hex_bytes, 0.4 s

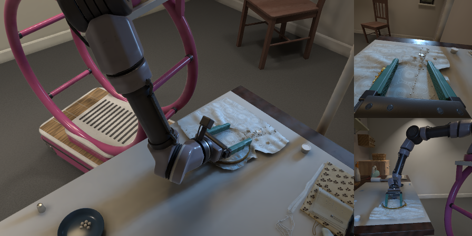R 171 613 590, 73 28 63, 65 0 -76, 69. Camera 634, 0 68 73, 100 0 0

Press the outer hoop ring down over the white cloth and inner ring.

7917EA81A80081A803231
